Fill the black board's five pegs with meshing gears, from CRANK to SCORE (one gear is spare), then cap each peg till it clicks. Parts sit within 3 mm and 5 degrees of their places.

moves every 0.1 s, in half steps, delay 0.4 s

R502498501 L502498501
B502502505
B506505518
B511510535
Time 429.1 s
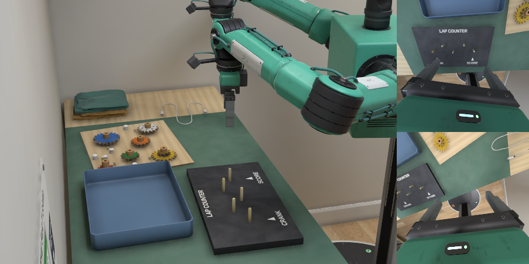C525 R515632669501600500499500600110e538592759 L517645588500600499500501600110e565605510

R500500496 B516516550
B519520561
B520521566
B520520564
B518517557
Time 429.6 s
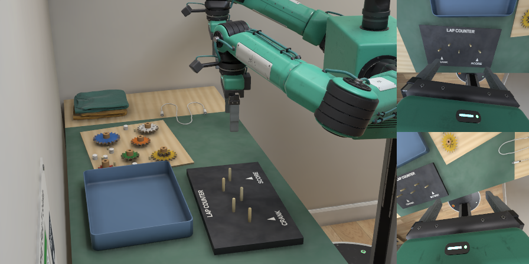C525 R511632658501600500492500600110e530592751 L519645577500600499492501600110e571605505

B514514546
B509509530
hold
hold
L501496508
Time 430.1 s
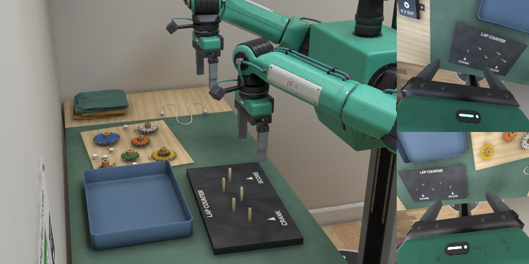C525 R503632617501600501470499595110e501591713 L529646540500600500470500595110e597605482

hold
hold
hold
hold
hold
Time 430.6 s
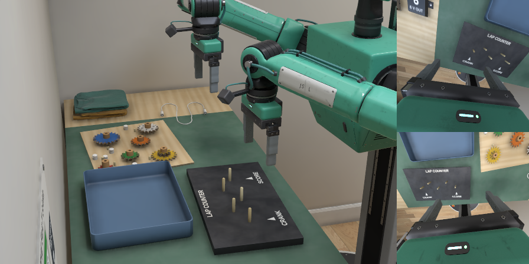C525 R503632612501600500467500594110e496591704 L532645536500600499467501594110e603605478

E497499
E479496
E449490
E418484
E401480
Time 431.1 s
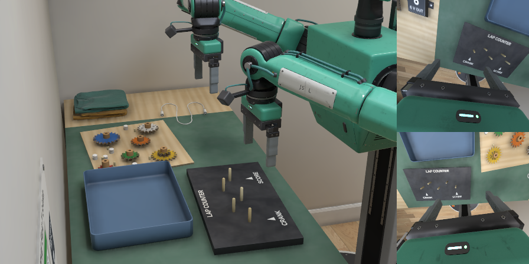C525 R503632611501600501467500594110e496592704 L532645535500600500467500594110e603605478

E405481
E430486
hold
hold
hold
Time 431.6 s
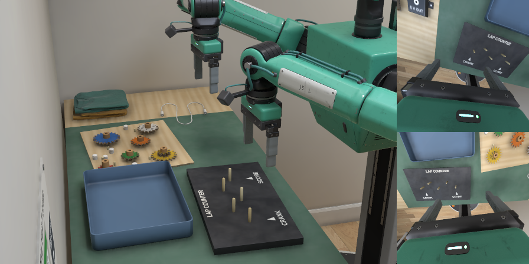C525 R503632611501600501467500594110e496592704 L532645535500600500467500594110e603605478

hold
hold
hold
R500500502500500500497 L504498501
R487508506500504500500 L512498490
R470520510500510500493 L524498477
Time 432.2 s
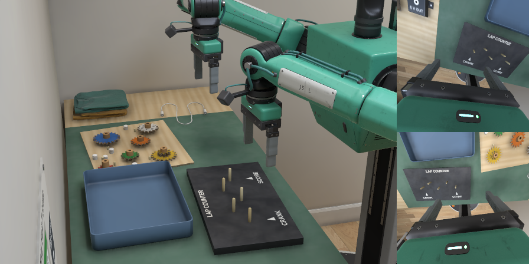C525 R503632611501600501467500594110e496592704 L532645535500600500467500594110e603605478

R452532513500518500500 L536498461
R437542515500522500491 L548498449
R424552519500526502500 L556498440
R416558522500530502491 L561498434
R412558523500530502500e494530513 L561498434
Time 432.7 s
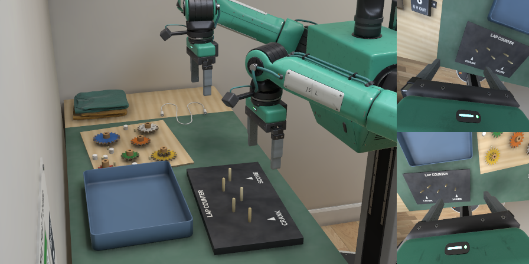C525 R499635612501600501471500596100e496593705 L535645531500600500467500594110e606606477

R410558521500530502491e493528505 L558498436
R412558521500530500500e492532501 L556498440
R412560523500530500492e492532499 L549498447
R412560523500530502500 L541498458
R412558523500530502491 L531498468
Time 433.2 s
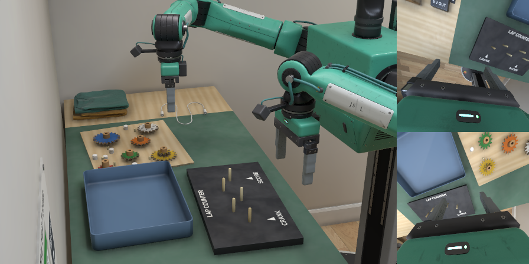C525 R476650617501600501497499600074e494601709 L550645514500600500467500594110e627613472

R412558523500530502500 L521498479
R412558521498530502492 L514498488
R416556520498528502500
R425556517500526502496
R437552515500522502500 L502498502
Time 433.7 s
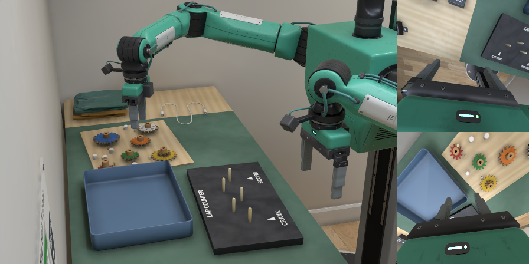C525 R452667623501600501525499597056e491610708 L561645501500600500467500594110e643619473

R450548511500516502500
R466542509500512502500
R481536505500508502500
R489524504
R497514504500500502497
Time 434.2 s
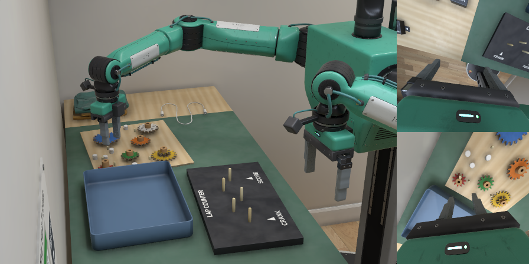C525 R432682627501600500547500588044e489619702 L562646500500600500467500594110e645620473

R502506502500500502497
hold
hold
hold
hold
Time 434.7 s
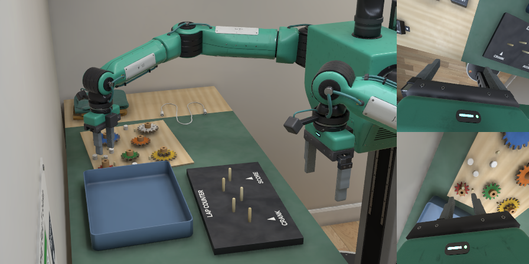C525 R427690628500600500551500586041e489624699 L562646500500600500467500594110e645620473

hold
hold
R502496502 L503496505
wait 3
R500510502
R500522502500502498500
R498532500
R498534500500502500500
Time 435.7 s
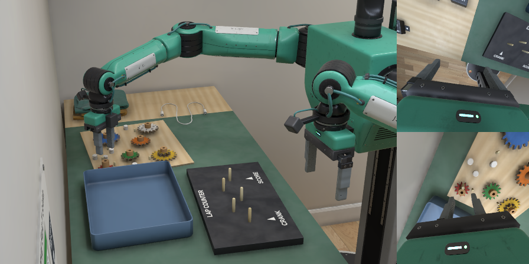C525 R427689628500600500551500586041e489624699 L562645500500600500467500594110e645620473

R500534502
R502528502
R502518502
R502510502
R502504502
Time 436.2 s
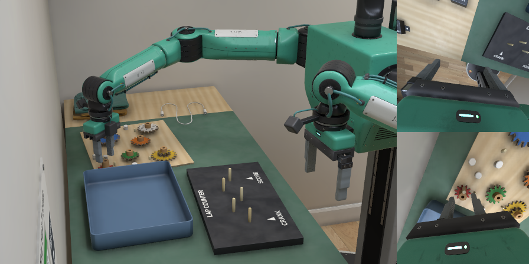C525 R427697628500600500553499585041e488627698 L562645500500600500467500594110e645620473

hold
R502498502498500500460
hold
hold
hold
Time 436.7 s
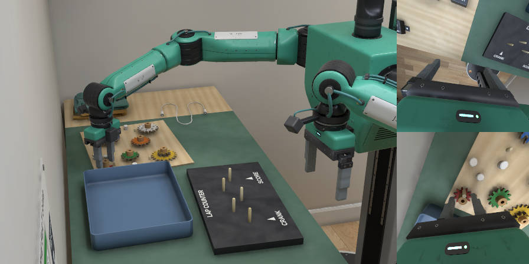C525 R427701628500600500553500585041e488630697 L562645500500600500467500594110e645620473

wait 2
R502488502
R502472502
R504450501
R509430497500498500500
R526424488500492500500
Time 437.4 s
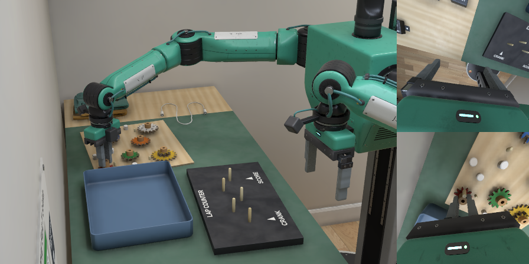C525 R427701628500600500553500585020e488630697 L562645500500600500467500594110e646620473

R555434472500484500500
R577456457500476500500
R589476449500472500500
R593488445500470500500
R593490445500470500500
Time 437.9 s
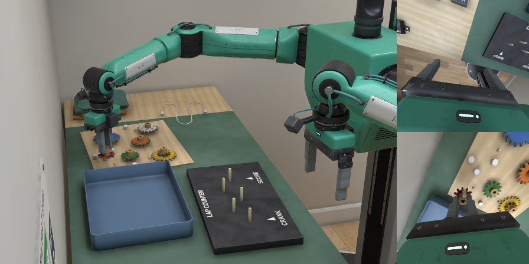C525 R429687626500600500550500586020e489623699 L562645500500600500467500594110e645620473

R595490446500470500500
R595490448500470498500
R595490448500470498500
R593490447498470500500
R593490447498472500500
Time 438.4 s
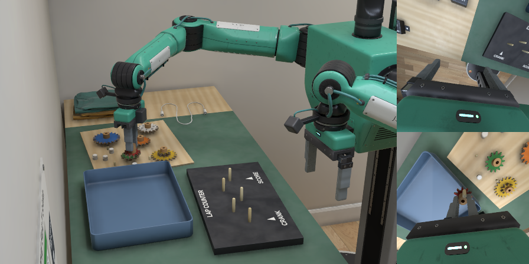C525 R452680612499600500527500596020e489619699 L562645500500600500467500594110e645620473

R593490445500472498500
R593490445500470498500
R595492448500470500500
R593492449498472500500
R586490452498472500500
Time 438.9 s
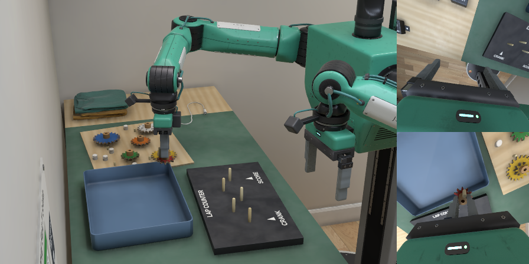C525 R477678598500600500500500600020e489617691 L562645500500600500467500594110e645620473

R577490457500476500500
R567492462500478500500
R555494470498482500500
R544496478498486500500
R533496485500490500500
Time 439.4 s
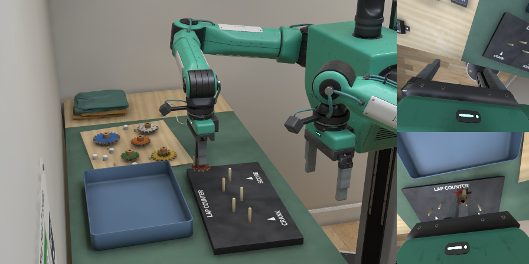C525 R502676583500600500473500596020e490616676 L562645500500600500467500594110e645620473

R522496491500494500500
R513496496
hold
R502498502
hold
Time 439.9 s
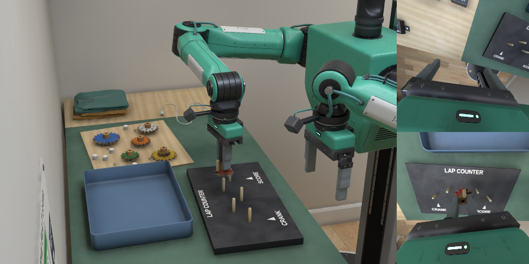C525 R515675575500600500458500591020e492615666 L562645500500600500467500594110e645620473

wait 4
R505500495
R511502483
R521504467
R532506452500498500500
R537510443
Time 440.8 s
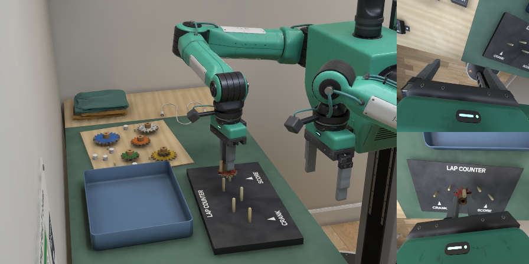C525 R517675574500600500457500591020e492615665 L562645500500600500467500594110e645620473

R538512439
R537514443
R532518452
R524522465
R515526480
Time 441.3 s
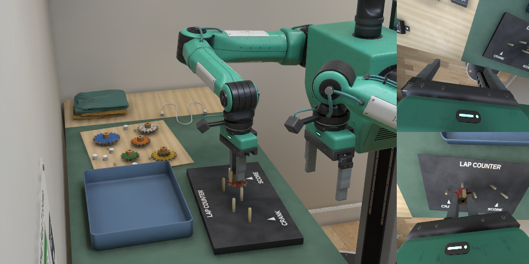C525 R524677562500600501457499590020e495616653 L562645500500600500467500594110e645620473

R509522491
R503516496
hold
R502502502
hold
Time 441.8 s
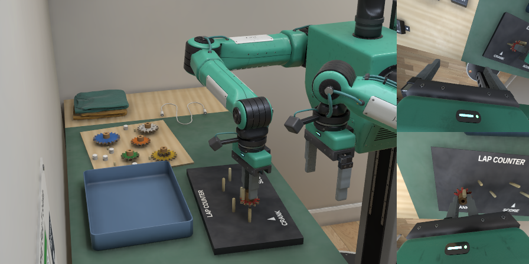C525 R530684551500600500457500590020e501621640 L562645500500600500467500594110e645620473

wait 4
R502500502
R502502502
R502506502
R501508504
R501510504
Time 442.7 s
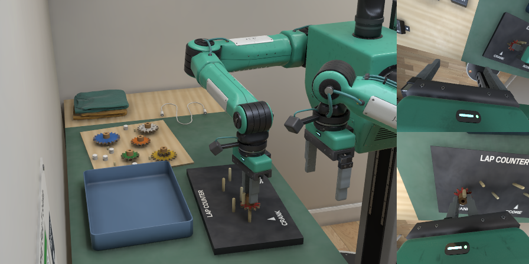C525 R530685551500600500457500590020e501621640 L562645500500600500467500594110e645620473

R502510502
R502510502
R502508502
R502508502
R502510502
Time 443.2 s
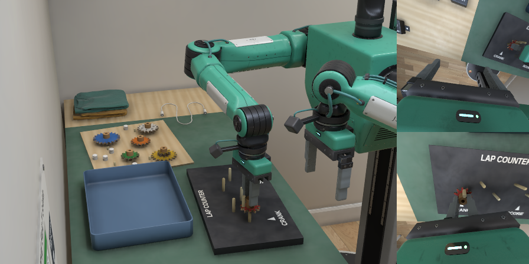C525 R530688551500600500457500590020e501622640 L562645500500600500467500594110e645620473

R502510502
R502508502
R502508502
R502508502
R502510502
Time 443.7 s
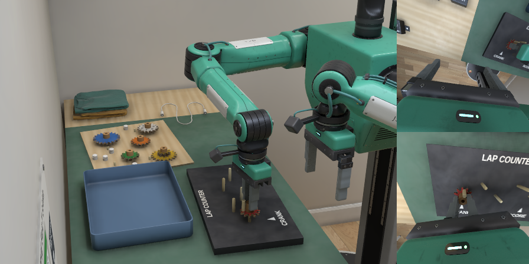C525 R530691551500600500457500590020e501624640 L562645500500600500467500594110e645620473

R502510502
R502510502
R502508502
R502508502
R502510502
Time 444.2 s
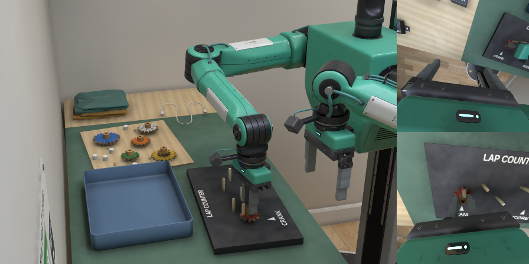C525 R530694551500600500457500590020e501626640 L562645500500600500467500594110e645620473

R502510502
R502506502
hold
hold
R502500502500500500513
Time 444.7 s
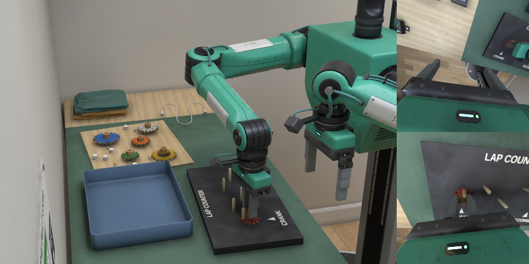C525 R530697551500600500457500590020e501627640 L562645500500600500467500594110e645620473

hold
hold
hold
hold
hold
R500480502
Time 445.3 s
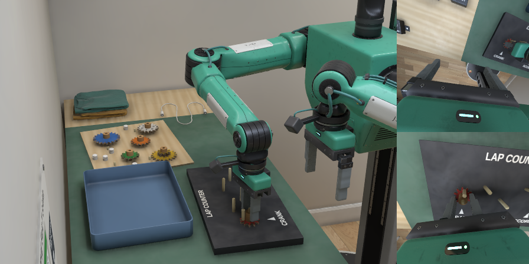C525 R530697551500600500457500590033e501628639 L562645500500600500467500594110e645620473

R499462504
R494442513
R486434528500502500500
R470450554500504500500
R453476580500506500503
R445492593500506500500
R443496595500506500500
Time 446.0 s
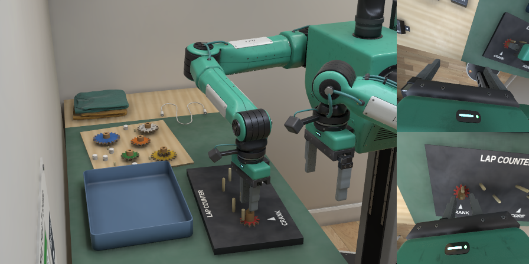C525 R529688553500600500457500590033e501624641 L562645500500600500467500594110e645620473

R445498595
R445500593500504500500
R445500593500506500500
R445500593502508500503
R445498595502506500500e496494594
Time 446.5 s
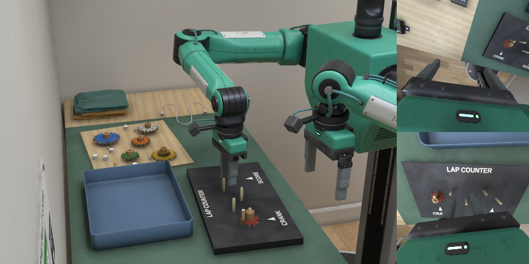C525 R515684577500600500461500592036e491620668 L562645500500600500467500594110e645620473

R445498595500506500500 Le500496500
R445498593500506500500
R445498593502506500500
R445500593502506500500
R445500593500506500500
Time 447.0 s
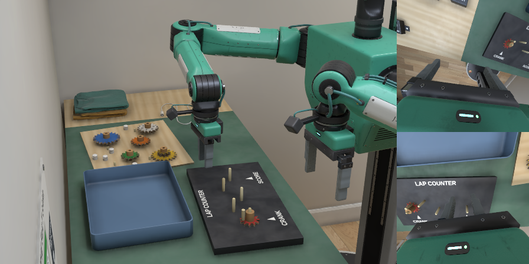C525 R501684599500600499466500594039e488620689 L562646500500600500467500594110e645620473

R445500595500506500503
R445500593502506500500
R448500587502506500500
R453504582e525498560
R461510571500504500500e523500550
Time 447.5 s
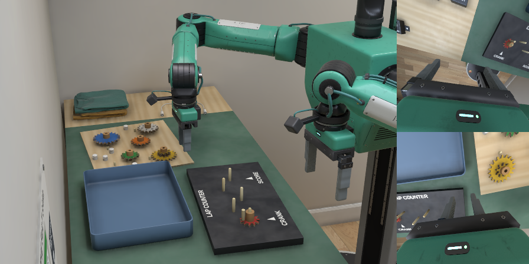C525 R486684623500600499472501596041e492620715 L562645500500600500467500594110e646620473

R467516558500504500500
R476522541
R486526526502502500500
R494522513
R499514506
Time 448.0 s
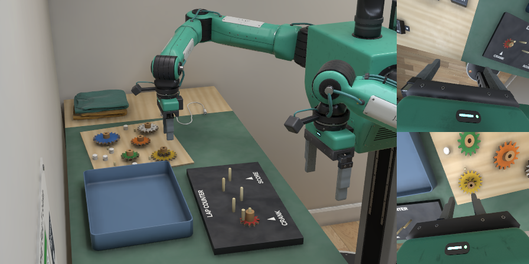C525 R473686644500600499476501597042e499621734 L562645500500600500467500594110e646620473

R502506502
hold
hold
hold
hold
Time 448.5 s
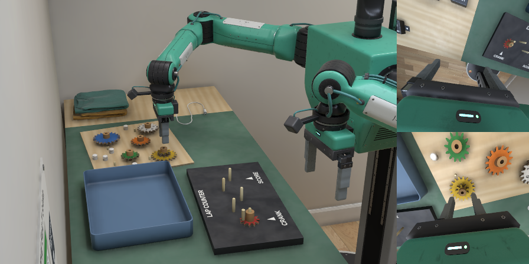C525 R470691649500600500477500597042e500624738 L562645500500600500467500594110e645620473

R498512500
R496526499
R498534500
R500532500
R500524500
R502516502
R502506502
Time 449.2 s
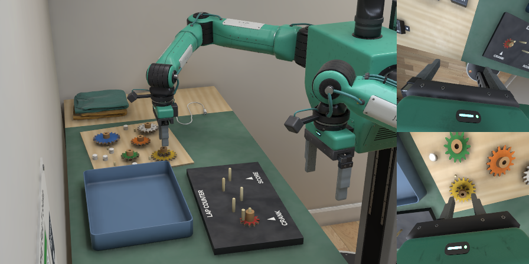C525 R470694649500600500477500597042e500626737 L562645500500600500467500594110e645620473

hold
R502498500500500500460
hold
hold
R500498502
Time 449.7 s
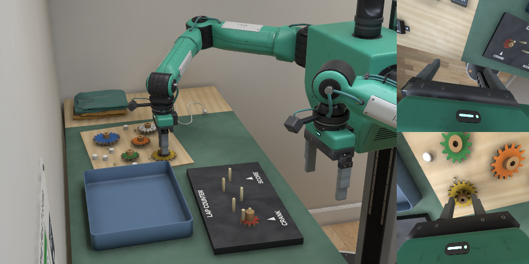C525 R470700649500600500477500597042e500628736 L562645500500600500467500594110e645620473

hold
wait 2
R502490502
R502474502
R504452499
R507430495
